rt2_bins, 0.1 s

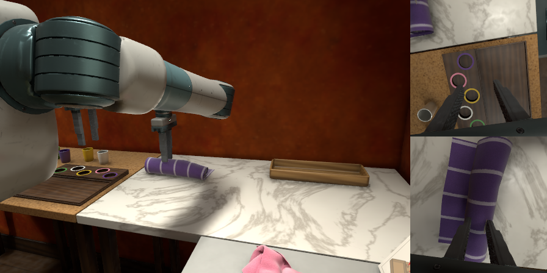R 691 -47 71, -1 0 -100, -100 0 1, 30. L 543 191 173, 0 0 -100, -100 0 0, 60. Base. Camera -255 -530 422, 92 31 -25, 31 -95 -4

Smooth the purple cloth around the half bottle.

0 128 128 129 128 128 128 196 128 128 128 128 128 128 136 128 128 128
